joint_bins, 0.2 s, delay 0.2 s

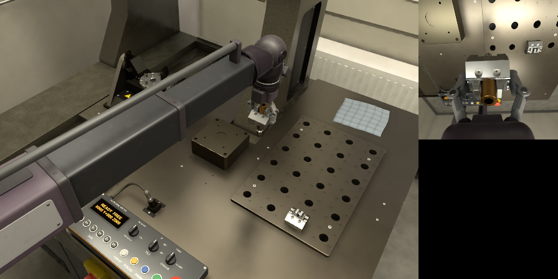R joints -39 205 189 0 -90 -7, 732 549 1136, 0 0 -100, 71 -70 0, 54. Torso joints 831. Camera 488 -152 1737, 10 72 -69, 99 -14 0

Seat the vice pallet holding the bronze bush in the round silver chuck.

117 132 132 128 128 139 160 128
